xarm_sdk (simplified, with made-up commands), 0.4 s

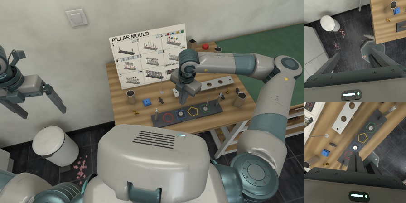R 483 -183 143, 0 0 -100, -80 -60 0, 2. L 402 359 330, 0 0 -100, 0 -100 0, 128. Base. Camera 3 -10 897, 55 -3 -83, -13 -99 -5
right.set_servo_cartesian([483.0, -183.1, 142.9, -180.0, 0.1, -53.5])
right.set_gripper_position(11)
left.set_servo_cartesian([402.1, 358.8, 329.7, -180.0, 0.1, 0.1])
left.set_gripper_position(850)
base.move(0.0, 0.0, 0.0)

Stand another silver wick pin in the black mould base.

right.set_servo_cartesian([482.9, -183.8, 129.4, -180.0, 0.1, -53.5])
right.set_gripper_position(0)
left.set_servo_cartesian([401.9, 358.7, 329.8, -179.9, 0.1, 0.1])
